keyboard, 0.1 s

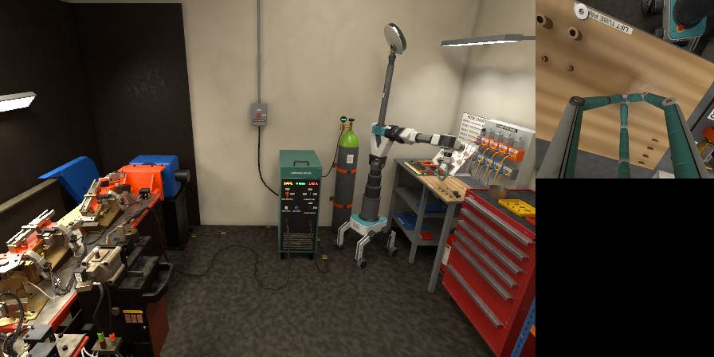R 1475 934 2391, 0 100 0, 17 0 98, 10, tips 0 -10 198, 10 6 198, -11 5 198. Base. Camera 1830, 0 36 93, 100 0 0

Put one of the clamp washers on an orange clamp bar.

> d2 r11 w18 q2 x10
